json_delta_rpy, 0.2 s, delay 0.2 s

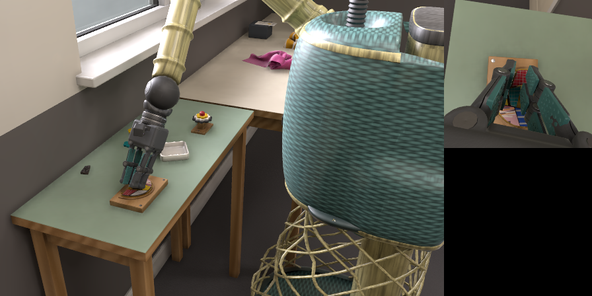R 511 307 59, 12 53 -84, 97 -23 0, 19. Camera -24 1136 680, 30 -82 -48, -94 -35 2

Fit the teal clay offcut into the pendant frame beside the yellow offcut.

{"arm": {"position": {"x": -1.8, "y": 0.5, "z": -1.3}, "rotation": {"roll": 0.2, "pitch": -0.5, "yaw": -1.0}, "grip": 0.14}}
